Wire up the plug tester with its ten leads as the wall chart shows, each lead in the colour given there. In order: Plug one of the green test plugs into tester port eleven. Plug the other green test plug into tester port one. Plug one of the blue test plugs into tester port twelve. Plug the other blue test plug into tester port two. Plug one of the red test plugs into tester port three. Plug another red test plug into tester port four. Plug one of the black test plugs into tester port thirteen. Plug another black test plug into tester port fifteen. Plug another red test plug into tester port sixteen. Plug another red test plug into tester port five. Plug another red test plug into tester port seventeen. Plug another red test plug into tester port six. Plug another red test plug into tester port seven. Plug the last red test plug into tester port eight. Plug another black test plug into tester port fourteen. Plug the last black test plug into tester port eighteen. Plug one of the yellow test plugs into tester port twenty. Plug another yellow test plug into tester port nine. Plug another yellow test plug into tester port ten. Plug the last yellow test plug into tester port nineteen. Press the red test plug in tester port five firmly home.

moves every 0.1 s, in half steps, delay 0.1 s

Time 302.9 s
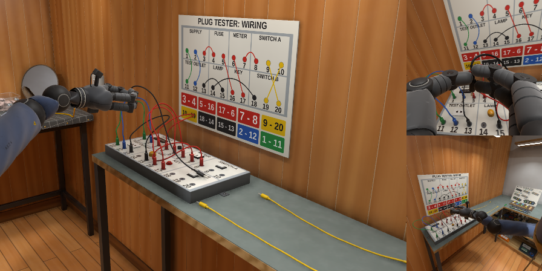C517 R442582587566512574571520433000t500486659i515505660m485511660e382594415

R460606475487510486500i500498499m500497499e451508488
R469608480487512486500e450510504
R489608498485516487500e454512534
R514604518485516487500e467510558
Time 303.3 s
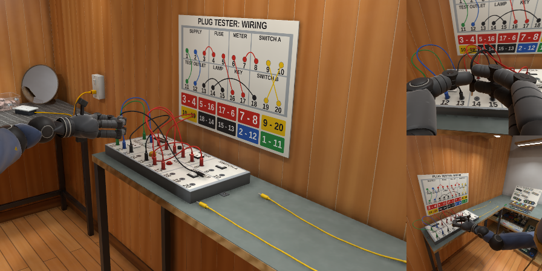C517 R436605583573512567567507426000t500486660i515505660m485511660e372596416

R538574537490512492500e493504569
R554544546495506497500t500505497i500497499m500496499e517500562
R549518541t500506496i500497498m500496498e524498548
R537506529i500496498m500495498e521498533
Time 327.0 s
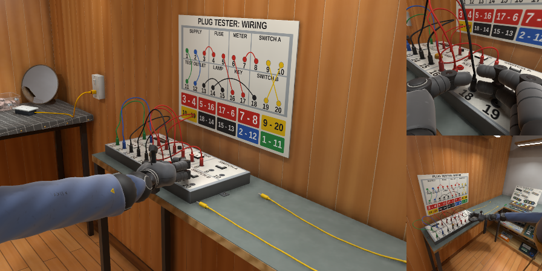C517 R480624554527515595596495473011t500482658i515516660m485516660e403579380

Rt500499500
R496498501
hold
R496496499
R494492493
R493490487
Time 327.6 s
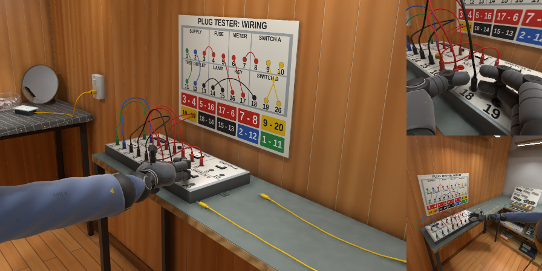C517 R479623553527515595596495473014t500481658i515518660m485517660e403579380

R492484481
R491478477
R489468466
R485458448i500499500e498472439
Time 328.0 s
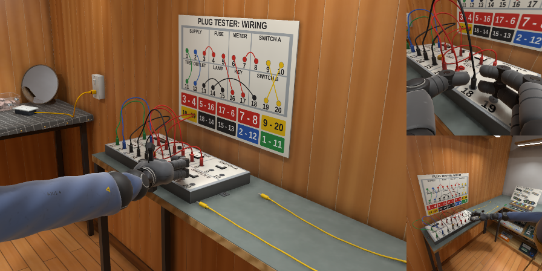C517 R478619548527515595596495473014t500481658i515518660m485517660e402576374

R506448440498504500500e503466436
R543442449494512501500e513468453
R573442467487522505500
R585452485479534508500
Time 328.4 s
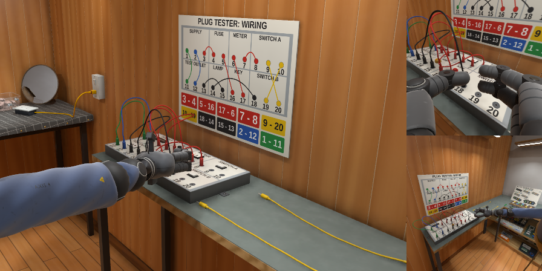C517 R488607536537523590593496463013t500481658i515517660m485517660e404570364

R581464496476542511500
R570472502474546513500
R558480503475546515500
R551484502475548517500e507532576
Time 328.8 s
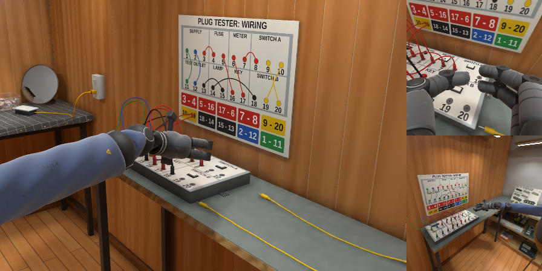C517 R502603536557539572580495440013t500481658i515517660m485517660e404575373

R547490503476548521500
R544492503476550523500
R542494504478550525500e526526611
R538496507481550526500e547510611
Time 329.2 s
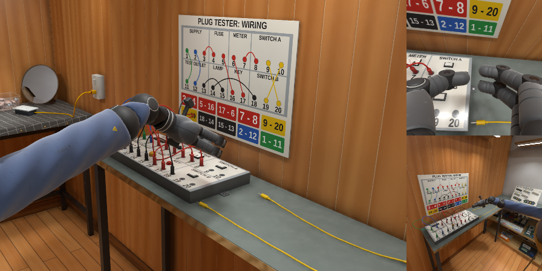C517 R513602535569559543556495417013t500481658i515517660m485517660e408581392

R538500507483550528500e566494607
R536502507486550531500e578480605
R538502505488552533500e581472606
R540502504488552533500
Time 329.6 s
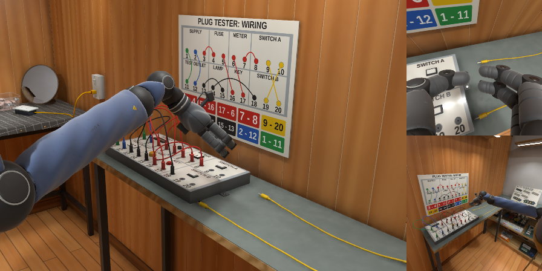C517 R522604535562578510521496402013t500481658i515517660m485517660e421578413

R538504505493552534500
R538502505497552535500
R535504503499552537500
R535506503501554536500
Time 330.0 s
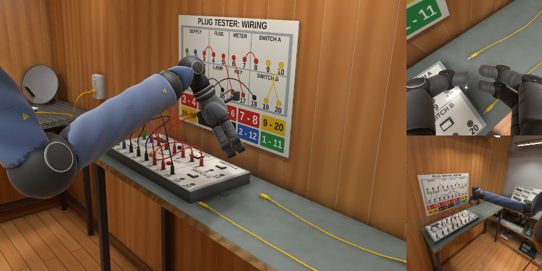C517 R530605534540591489485495401013t500481658i515517660m485517660e430573436

R537508503505554534500
R539508500509554533500
R536510499513554532500
R536510497517554531500
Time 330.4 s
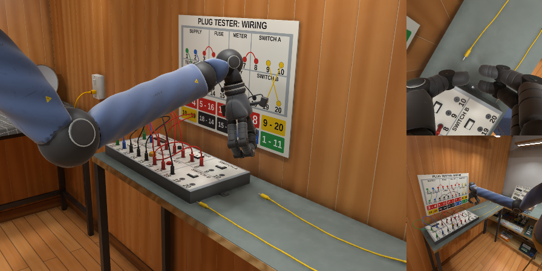C517 R537608534515598486453494412013t500481658i515517660m485517660e435567457

R536512497520554529500
R536512495522554526500
R536516495521550522500
R536524495520540516500
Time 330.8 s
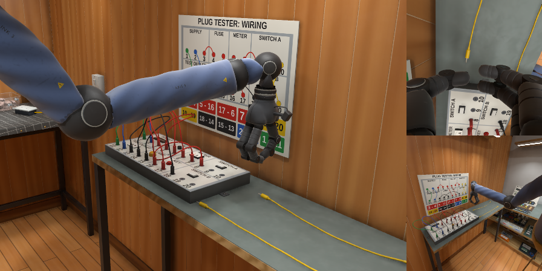C517 R544611534491600501424494435013t500481658i515517660m485517660e439558473

R528532496514528509500
R514536499
R504528499
R500512500
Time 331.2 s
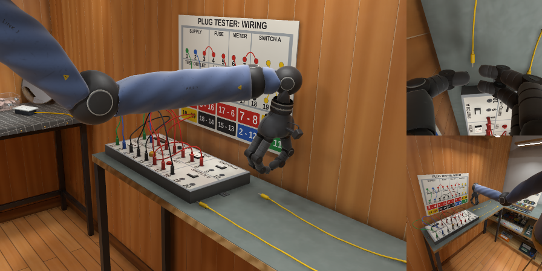C517 R548619534486599509417493444013t500481658i515517660m485517660e440554479

hold
hold
hold
hold
hold
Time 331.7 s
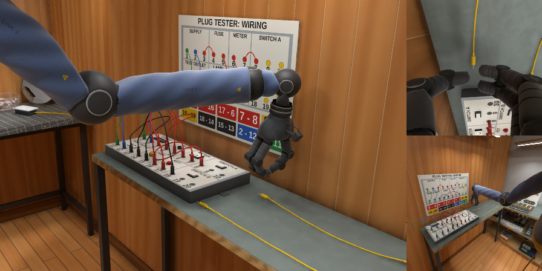C517 R549619534487599508417494444013t500481658i515517660m485517660e440554479

hold
R498494498
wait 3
R500510498
R501526494500498500500
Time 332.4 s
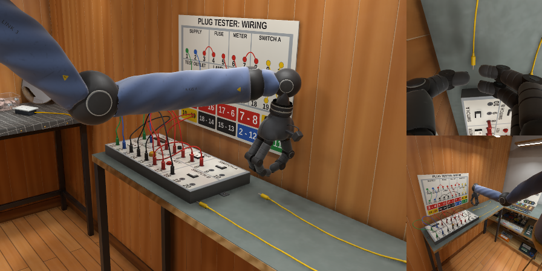C517 R549620533487599508417494444013t500481658i515517660m485517660e440554479

R502546489500494500500
R505558485500494500500
R505560485500494500500
R502554489500496500500e512484508
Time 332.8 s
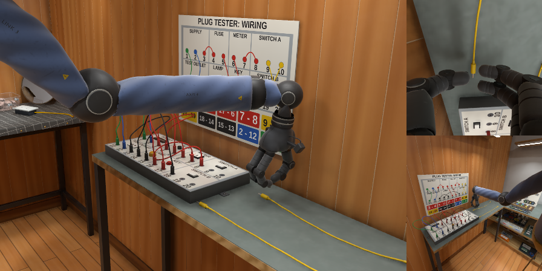C517 R551632531486599508420493441013t500481658i515517660m485517660e441552481

R499542494e509488506
R496528499
R496510501
hold
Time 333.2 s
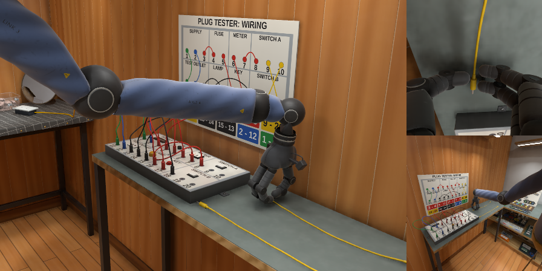C517 R550639530485599508420493440013t500481658i515517660m485517660e441552482

hold
hold
R498498498
R498500498
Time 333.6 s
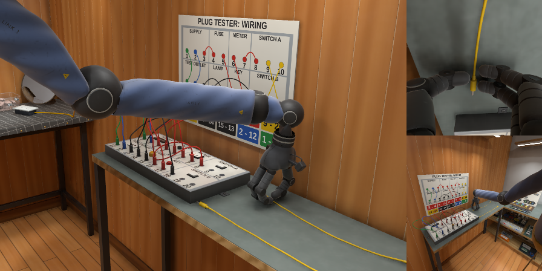C517 R551639530486599508420493440013t500481658i515517660m485517660e441552482

hold
hold
R498498500
R498500500i500501501
hold
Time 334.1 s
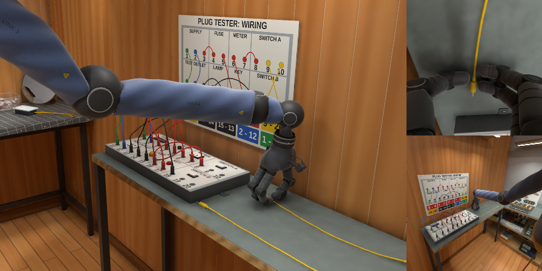C517 R551640530486599508420493440013t500481658i515517659m485517660e441552482

R496500499
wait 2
R494500501
R492500502
hold
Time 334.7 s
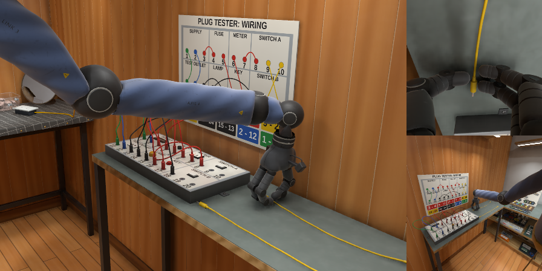C517 R551640530486599508420493440013t500481658i515516659m485517660e441552482

Rt500501501i500502502
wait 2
Rt500505500i500496501m500495500
hold
Rt500504500i500496501m500495500
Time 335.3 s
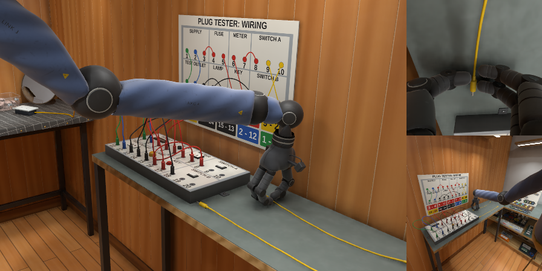C517 R550640530486599508420493440005t500486659i515513659m485513660e440552482

R496500501t500504500i500496501m500495500
Rt500499500i500496501m500500499
Ri500495500m500500499
Ri500495500
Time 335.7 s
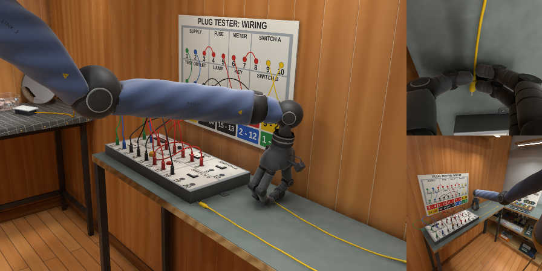C517 R550640530486599508420493440003t500486659i515509659m485513660e440552482

Ri500496501
Ri500496501
Ri500496501
Rt500502499i500501500m500499499
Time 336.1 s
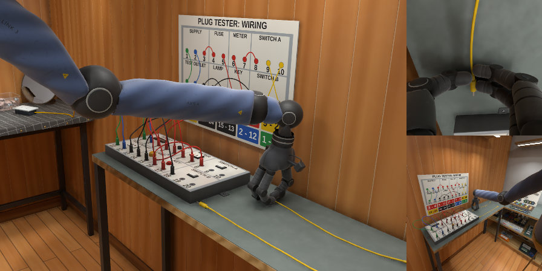C517 R550640530486599508420494440002t500485659i515505660m485513660e440552482

Rt500504498i500499499m500497499
hold
hold
R496494499
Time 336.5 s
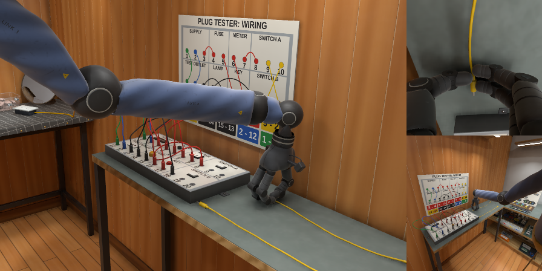C517 R550640530486599508420494440001t500486659i515506659m485513660e440552482

R496486499
R496472501
R496458501
R496452499i500499500m500498499
